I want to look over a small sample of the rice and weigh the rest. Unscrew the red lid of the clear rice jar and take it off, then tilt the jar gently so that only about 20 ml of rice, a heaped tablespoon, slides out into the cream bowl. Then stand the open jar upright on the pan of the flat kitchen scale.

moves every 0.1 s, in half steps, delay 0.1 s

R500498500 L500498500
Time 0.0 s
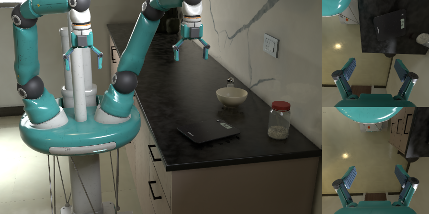C522 R429609613500600500598500520096e371569650 L524606637500600500598500520096e488570695

R503500505500504498500 L511508504505502497500
R510502512501510494500 L530524511512502492500
R519506518501516492500 L552540515520504487500
R524508523504520489500 L566550516527506484500
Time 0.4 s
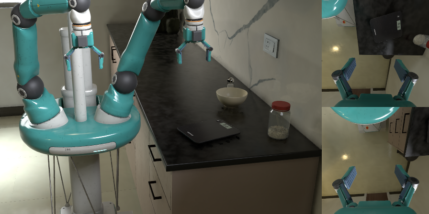C522 R431609614503600500599497515096e370569650 L528610638504600506598495519096e488570694

R526510523504524487500 L575554515531510483500
R526510525505526485500 L573550513532510481500
R524508525505528485500 L571546510534510482500
R524508525505528485500 L572542509533512484500
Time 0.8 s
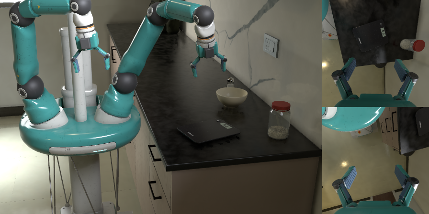C522 R436612619513599502599487497096e368568652 L543621641517595528597480510096e493573686

R525508521504526487500 L572538505535512486500
R524508523504526487500 L569534500535514486500
R522508522505526485500 L567532498535514488500
R521508522505528485500 L568530496535514488500
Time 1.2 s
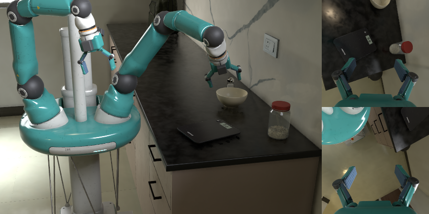C522 R442614624524597502595478477096e365567655 L558630642529582548595470494096e500580674

R523508520505528485500 L568528494534514490500
R523508520503526484500 L568526492534514490500
R523508520502526486500 L566526491536514492500
R521508522504526487500 L565530491536516494500
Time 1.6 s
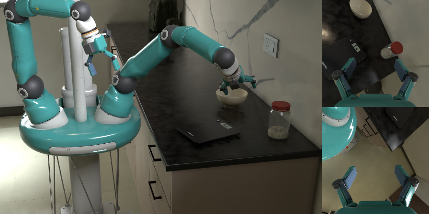C522 R447617628535594498585468457096e361566658 L573637640539566564592468476096e507591662

R522506522505526485500 L563536491536516494500
R522506522505526485500 L560540492536516494500
R522508522505528485500 L554546495535516496500
R524508523505528485500 L550552495535516496500
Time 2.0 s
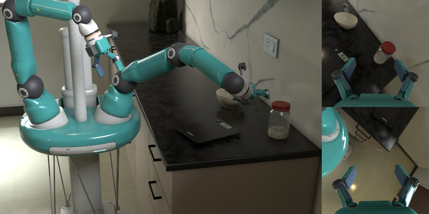C522 R452619633544590494570462440096e359565660 L586645638549546574587474459096e513606652

R524508523504526487500 L543560495535516498500
R524510523504526487500 L537568496535516498500
R524510523502526486500 L530574501535516500500
R524508525502524486500 L522576504535516500500
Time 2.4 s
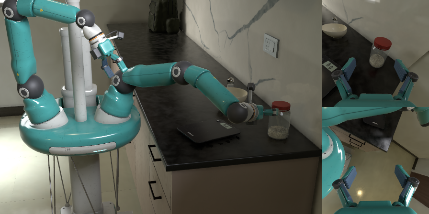C522 R457621637551585487552457426096e358565663 L595659638558525578582486444096e518622646

R522506522504520489500 L514570502530514501500
R517506517504516490500 L508560501522510500500
R510504510501512494500 L504538503514506500500
hold
